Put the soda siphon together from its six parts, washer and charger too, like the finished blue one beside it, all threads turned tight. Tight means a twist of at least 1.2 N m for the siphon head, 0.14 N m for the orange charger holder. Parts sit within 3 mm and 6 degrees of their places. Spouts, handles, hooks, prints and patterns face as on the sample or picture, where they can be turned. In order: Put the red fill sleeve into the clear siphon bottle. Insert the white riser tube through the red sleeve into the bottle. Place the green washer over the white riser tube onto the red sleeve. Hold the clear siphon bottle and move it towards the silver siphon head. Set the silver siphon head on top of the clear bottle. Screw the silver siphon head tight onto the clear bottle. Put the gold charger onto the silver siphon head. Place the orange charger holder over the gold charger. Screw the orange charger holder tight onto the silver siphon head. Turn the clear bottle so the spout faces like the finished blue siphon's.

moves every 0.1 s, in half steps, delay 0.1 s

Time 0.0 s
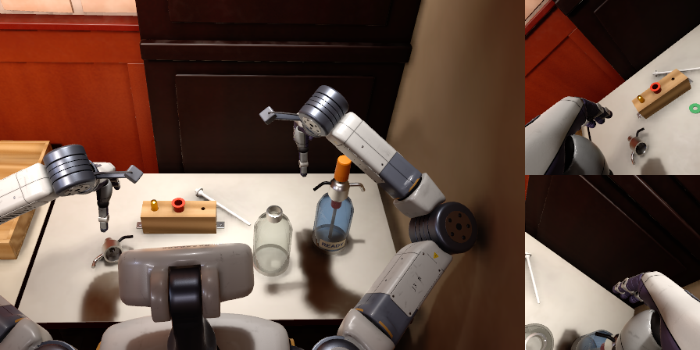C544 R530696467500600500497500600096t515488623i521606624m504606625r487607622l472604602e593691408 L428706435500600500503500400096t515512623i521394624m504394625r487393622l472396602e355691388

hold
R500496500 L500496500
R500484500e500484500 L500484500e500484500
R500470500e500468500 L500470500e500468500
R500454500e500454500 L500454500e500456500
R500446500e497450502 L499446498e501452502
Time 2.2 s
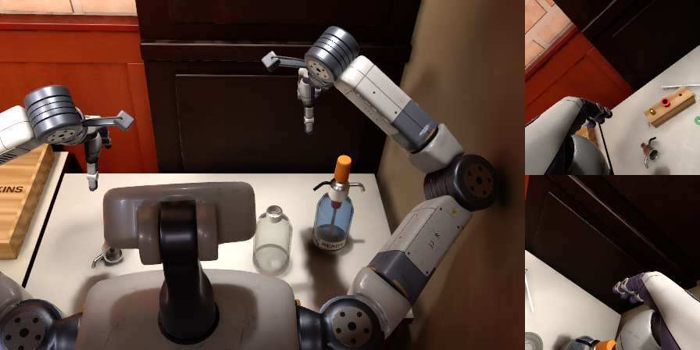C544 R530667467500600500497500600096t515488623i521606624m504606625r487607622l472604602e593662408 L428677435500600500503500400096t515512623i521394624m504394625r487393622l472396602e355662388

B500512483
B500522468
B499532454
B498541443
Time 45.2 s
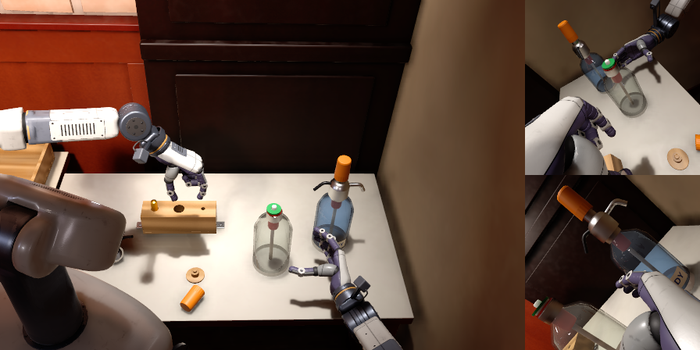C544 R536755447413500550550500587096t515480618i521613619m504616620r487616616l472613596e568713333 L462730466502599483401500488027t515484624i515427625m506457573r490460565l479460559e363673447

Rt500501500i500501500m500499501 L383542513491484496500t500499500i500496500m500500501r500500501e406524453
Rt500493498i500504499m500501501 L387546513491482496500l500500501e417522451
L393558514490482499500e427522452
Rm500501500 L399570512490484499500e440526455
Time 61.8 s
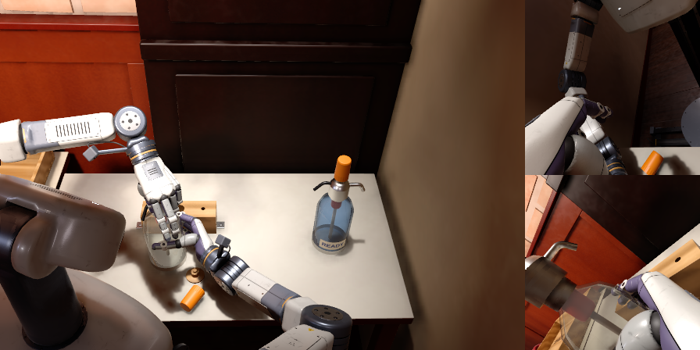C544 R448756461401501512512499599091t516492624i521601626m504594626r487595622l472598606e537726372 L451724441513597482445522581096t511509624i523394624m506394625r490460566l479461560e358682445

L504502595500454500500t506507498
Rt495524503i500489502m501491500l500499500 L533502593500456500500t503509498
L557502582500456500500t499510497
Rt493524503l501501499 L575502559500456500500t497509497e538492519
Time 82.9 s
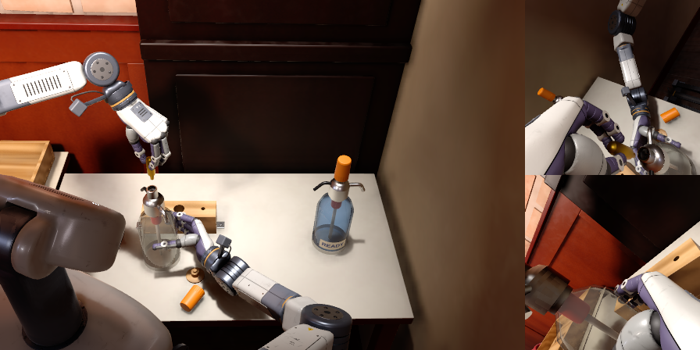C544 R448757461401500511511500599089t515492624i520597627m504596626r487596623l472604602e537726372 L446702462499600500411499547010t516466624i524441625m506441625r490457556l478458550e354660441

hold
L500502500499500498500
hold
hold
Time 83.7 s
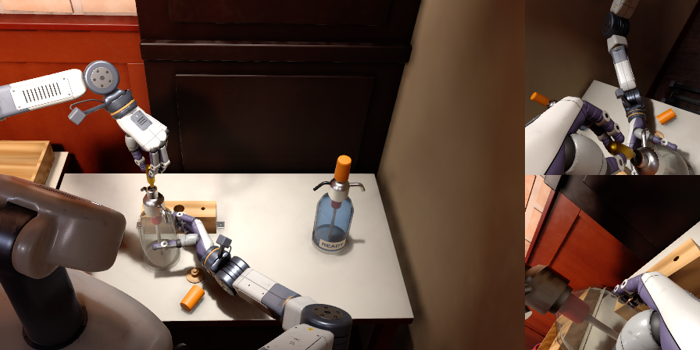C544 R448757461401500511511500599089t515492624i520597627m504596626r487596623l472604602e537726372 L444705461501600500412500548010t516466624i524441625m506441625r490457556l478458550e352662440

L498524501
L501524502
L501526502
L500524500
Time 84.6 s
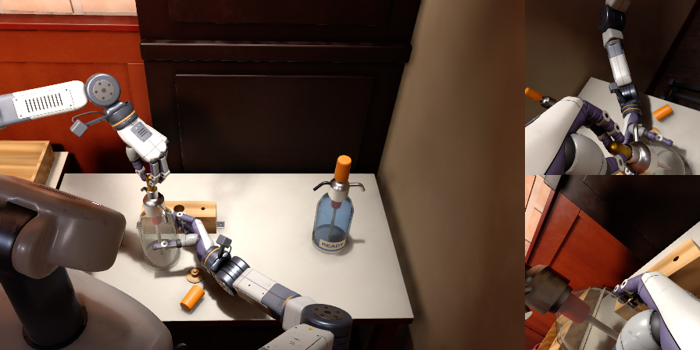C544 R448757461401500511511500599089t515492624i520597627m504596626r487596623l472604602e537726372 L444712461500600500412500548010t516466624i524441625m506441625r490457556l478458550e351665441

Ri501495501m500484499r501495500 Lt500492498i499505499m500504499
Lt500499500i500501500m500501500
Lt500502500i500498500m500498500
Lt500504500i500496500m500496500
Lt500506500i500493500m500492500r500501502l500501501
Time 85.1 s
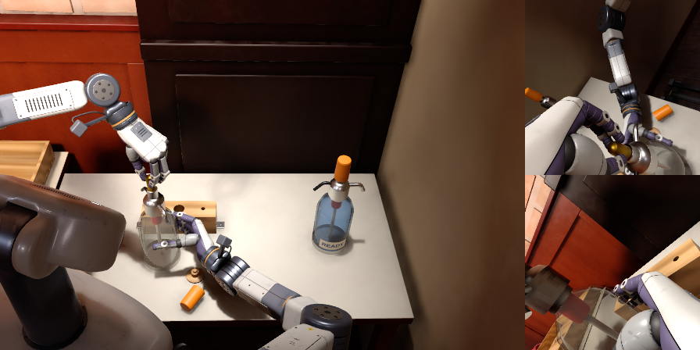C544 R448757461401500511511500599089t515492624i521597627m504596626r488596623l472604602e537726372 L444712461500600500412500548012t515468624i525440626m506440626r490457556l478458550e351665441

Lt500506500i499493500m500493500r500503503l501502505
Lt500503500i499496500m500496500r500502506l501501504
Lr500501504l501502504
L500488500t500504500i500496500m500496500l500501504
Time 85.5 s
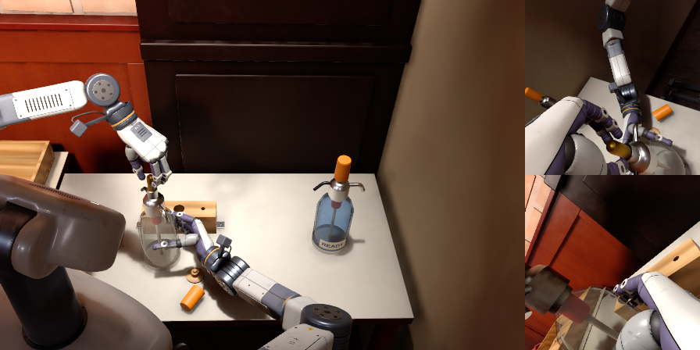C544 R448757461401500511511500599089t515492624i521597627m504596626r488596623l472604602e537726372 L444712461500600500412500548026t515473624i524433625m506433625r490460560l478460555e351665441

L500468500r500500502l500501504
L505452490503500498500t500511500i500489500m500489500r500500502l500499503e498478494
L514452470507502496500t500512500i500488500m500489500r500500502l501500502e494472490
L525474442513502491500i500491500r500500502
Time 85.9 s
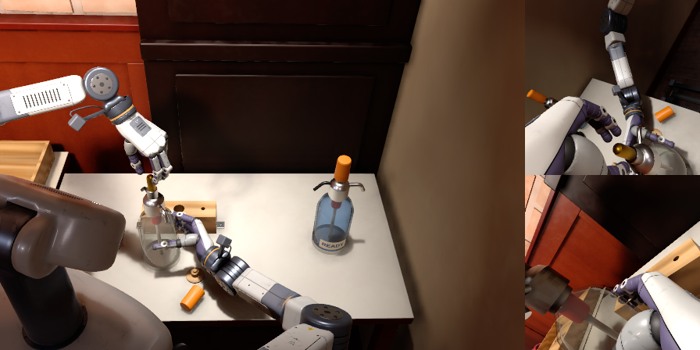C544 R448757461401500511511500599089t515492624i521597627m504596626r488596623l472604602e537726372 L445706460501600502412500548040t515480624i524425626m506425626r490460563l478461559e351662440

L535506414521502489500r500500502
L541542400526502486500r500500502
L538570407526502486500
L534590419525500484500e498512501
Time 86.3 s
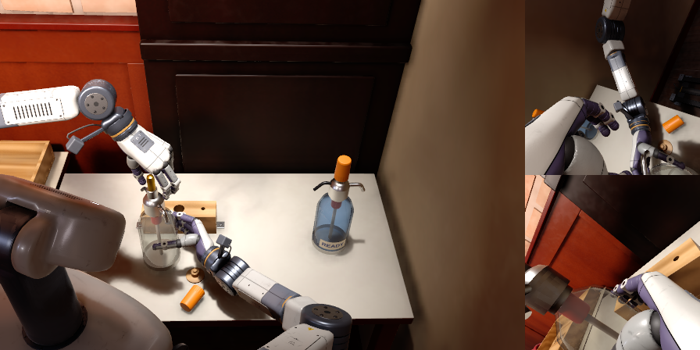C544 R448757461401500511511500599089t515492624i521597627m504596626r488596623l472604602e537726372 L452709444509598517413500549054t515488624i524419626m506419626r490460565l479461560e348662438

L529600427525500484500e512510507
L526600436524502485500
L521600447522504486500
L515596457520504487500e521574522
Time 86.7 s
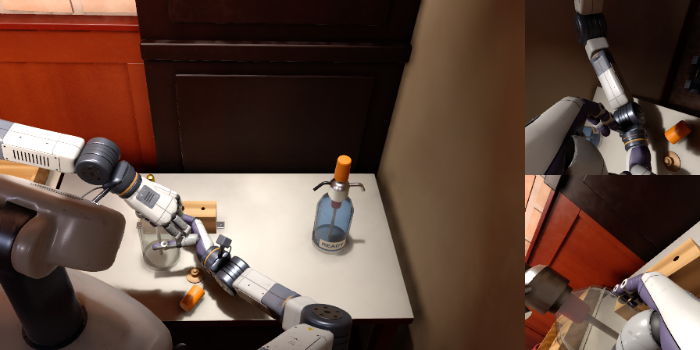C544 R448757461401500511511500599089t515492624i521597627m504596626r488596623l472604602e537726372 L457725432517593531413500549054t515488624i524419626m506419626r490460566l479461560e349663439

L512602464522502486500e513604520
Re500500500 L511608469524502485500e513624513
L511614472526502486500e513630501
L512616471526502486500
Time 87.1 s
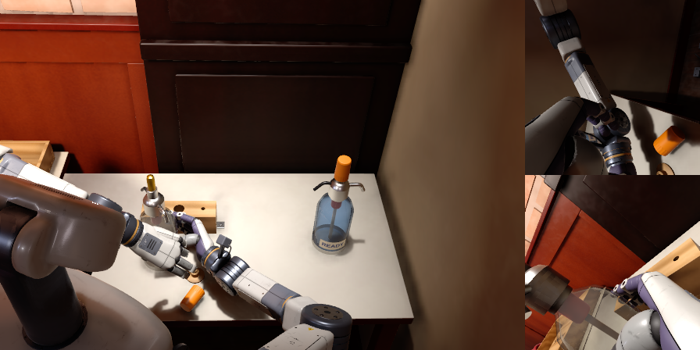C544 R448757461401500511511500599089t515492624i521597627m504596626r488596623l472604602e537726372 L461748424528585545414500551054t515488624i524419626m506419626r490460566l479461560e354688443

L512604474523502488500
L507580481518500491500
L504546491512500492500
hold
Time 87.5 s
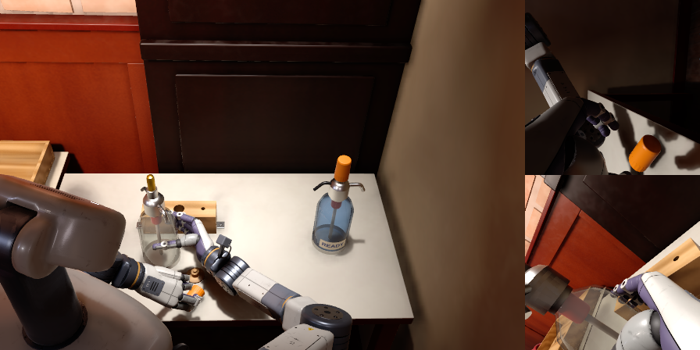C544 R448757461401500511511500599089t515492624i521597627m504596626r488596623l472604602e537726372 L463765419533576555414500552054t515488624i524419626m506419626r490460566l479461560e355705441

L500504500
hold
Rt500527503i499495501r500494501
L502506503
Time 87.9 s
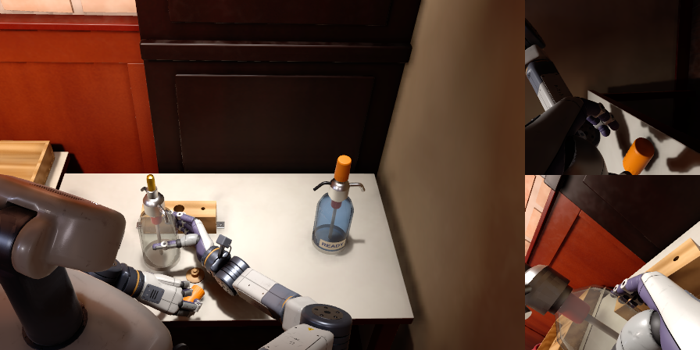C544 R448757461401500511511500599089t515492624i521597627m504596626r488596623l472604602e537726372 L463768419535574557414500552054t515488624i524419626m506419626r490460566l479461560e355708439

L505524511
L508540516500502500500
L508542516
L506534513
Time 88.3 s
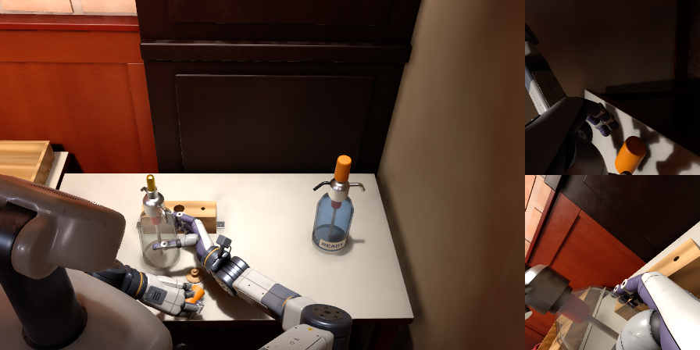C544 R448757461401500511511500599089t515492624i521597627m504595626r487596623l472604602e537726372 L464773421535574557415500552054t515488624i524419626m506419626r490460566l479461560e356710439

L506530510
L505526508
hold
hold
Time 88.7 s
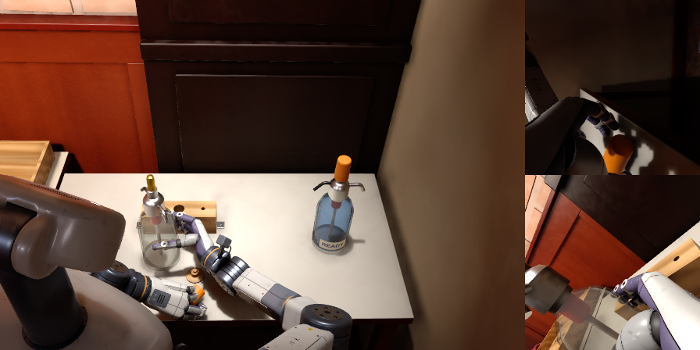C544 R448757461401500511511500599089t515492624i521597627m504595626r487596623l472604602e537726372 L465779423535574557415500552054t515488624i524419626m506419626r490460566l479461560e357713438

Rr501495500
Lt500494500i500505500m500505500
hold
Li500505500m500505500
Lt500496500i500505500m500505500
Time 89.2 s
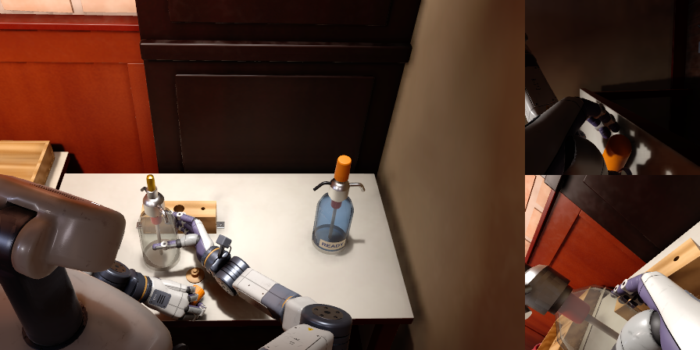C544 R448757461401500511511500599089t515492624i521597627m504596626r488596623l472604602e537726372 L465779423535574557415500552044t515483624i524424626m506424626r490460566l479461560e357713438

Lt500496500i500506500m500505500
Li500506500m500505500
Lt500496500i500506500m500506500
Lt500496500i500506500m500506500
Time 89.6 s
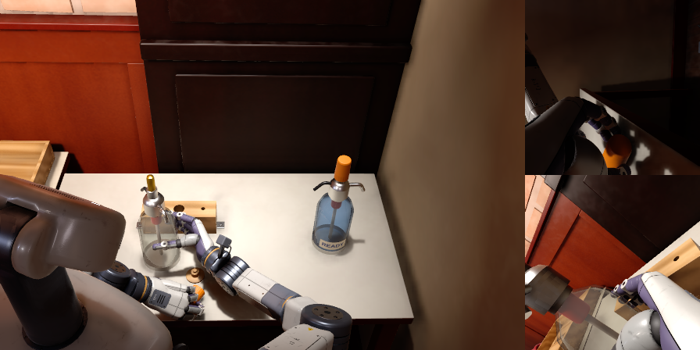C544 R448757461401500511511500599089t515492624i521597627m504596626r488596623l472604602e537726372 L465779423535574557415500552033t515479624i524431626m506430626r490460566l479461560e357713438

Li500506500m500506500
Lt500501500i500504500m500506500
L500502500t500495499i499503499m500502499
Lt501485497i499506498m500505497r500500498l500500498
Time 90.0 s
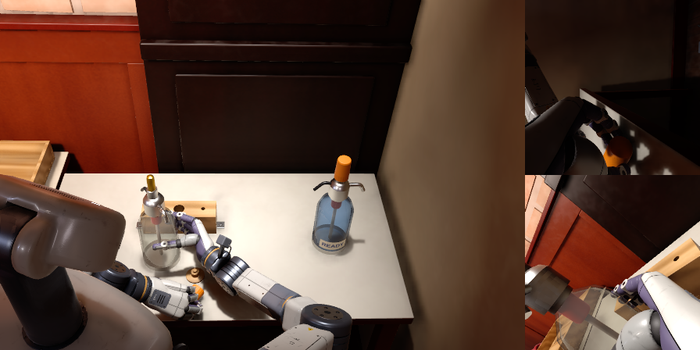C544 R448757461401500511511500599089t515492624i521597627m504596626r488596623l472604602e537726372 L465779423535574557415500552029t515479624i524435626m506435626r490460566l479461560e357713438

Lt502476494i499508497m499507496r500500497
Lt502477494i499509497m499508496l501500497
Lt502477494i498511497m499510497r500500497
Lt502478494r500500497l501499497
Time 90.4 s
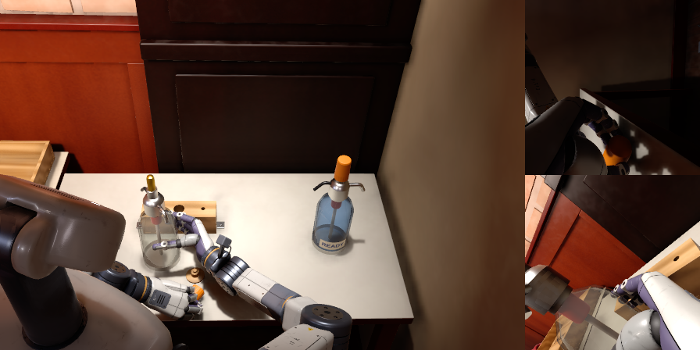C544 R448757461401500511511500599089t515492624i521597627m504596626r488596623l472604602e537726372 L465779423535574557415500552026t515476624i524435625m506435625r490460563l479461557e357713438

Lm500510497
Lr500500497l500500498
Ll500500498
Lr500499497l500500498
L501482502e504482510
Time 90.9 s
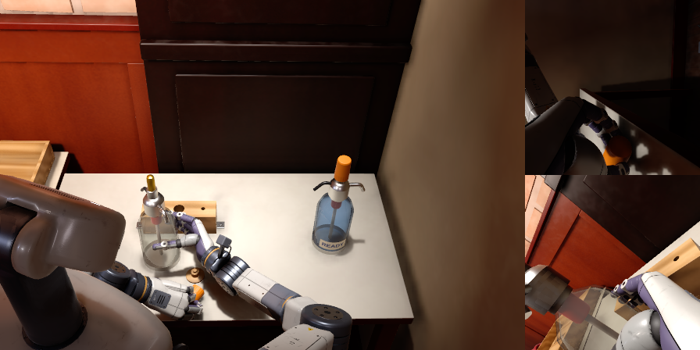C544 R448757461401500511511500599089t515492624i521597627m504596626r488596623l472604602e537726372 L465779423535574557415500552026t515476624i523435626m506435625r491460559l479460553e357713438

L499458503r499499498l500499498
L499432506493496500500
L496418509482490502500
L495402518467482500500r500498499l500499499
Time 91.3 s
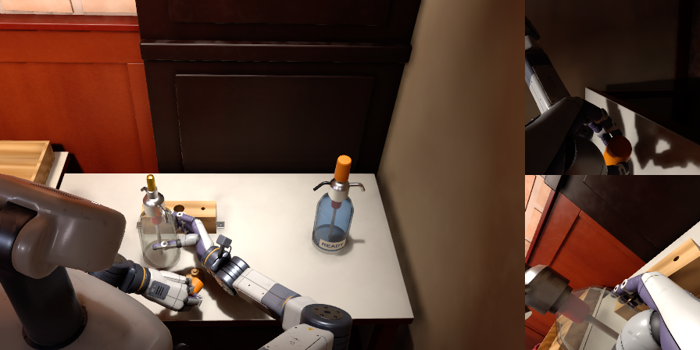C544 R448757461401500511511500599089t515492624i521597627m504596626r488596623l472604602e537726372 L465767424534577554413503550026t515476624i523435626m506435625r490459557l479459551e356704441

L491388527452476500500
L490380530443472500500
L489378531439470501500e470386498
Re500500500 L489382531439468501500e471396488
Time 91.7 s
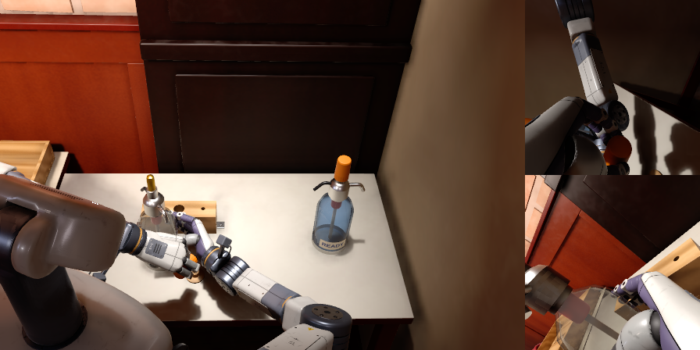C544 R448757461401500511511500599089t515492624i521597627m504596626r488596623l472604602e537726372 L463748428527591533407515533026t515476624i523435626m506435625r490457556l478459551e352690442

L489388531442470499500
L487390535442470499500e463454476
L482390542441470500500e463484476
L476392551436468500500e470496479
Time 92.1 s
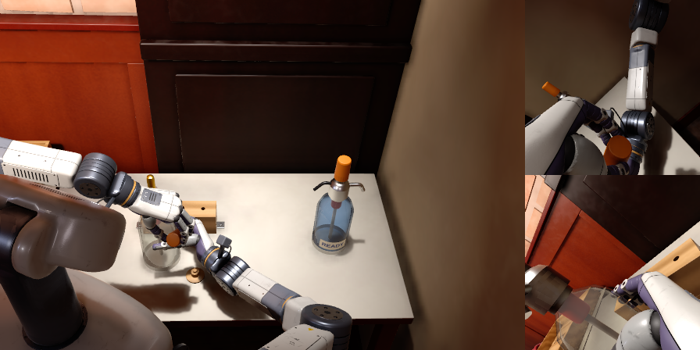C544 R448757461401500511511500599089t515492624i521597627m504596626r488596623l472604602e537726372 L460725433523597500403523504026t515476624i523435626m506435625r490457556l478459551e345673439

L471398559436470500500e474492481
L467404564438470499500
L464406570438470499500
L460422578438468499500
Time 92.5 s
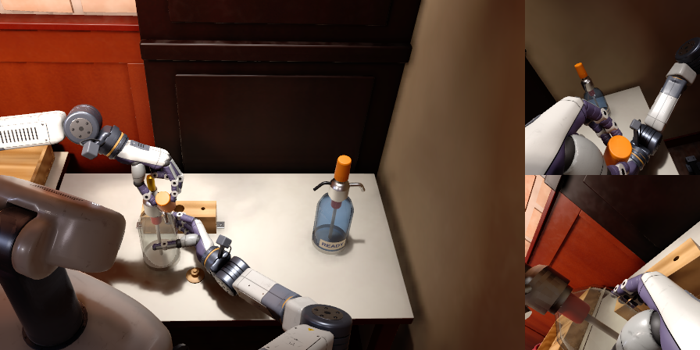C544 R448757461401500511511500599089t515492624i521597627m504596626r488596623l472604602e537726372 L454705444527590465405519475026t515476624i523435626m506435625r490457556l478459551e340672435

L455448586438468499500
L456476580445472499500
L464496566460480500500
L476504544477488501500
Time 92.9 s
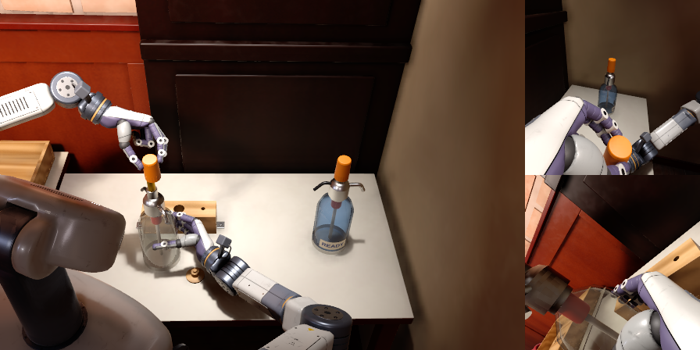C544 R448757461401500511511500599089t515492624i521597627m504595626r488596623l472604602e537726372 L445695460539568438414503450026t515476624i523435626m506435625r490457556l478459551e338674434

L490504521488496500500
hold
L502500499500500500500
hold
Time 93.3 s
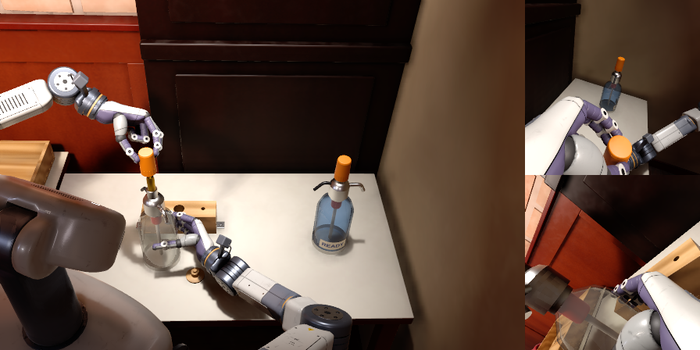C544 R448757461401500511511500599089t515492624i521597627m504596626r488596623l472604602e537726372 L444695463540565435415500448026t515476624i523435626m506435625r490457556l478459551e338674434

Rt499527503r500494501 L500502500
L502510499501500502500
L503520498502500503500e500496500
L502530499e500498500
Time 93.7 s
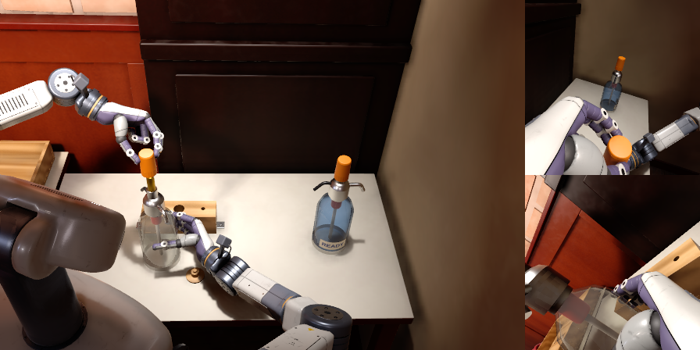C544 R448757461401500511511500599089t515492624i521597627m504595626r487596623l472604602e537726372 L444696463539566436415500448026t515476624i523435626m506435625r490457556l478459551e338675434

L500534500
Rm501484499r500495500 L500542500
L500548500
L501540502
